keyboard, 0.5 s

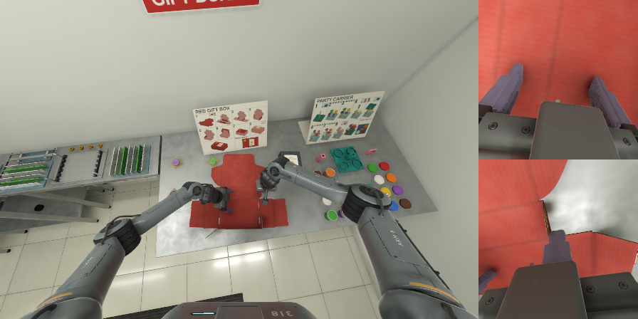R 132 870 206, 0 100 0, 100 0 1, 0. L -51 926 157, 47 88 0, 1 0 -100, 94. Base. Head 0 66. Camera 1806, 0 91 41, 100 0 0

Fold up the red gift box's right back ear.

R> a48 f29
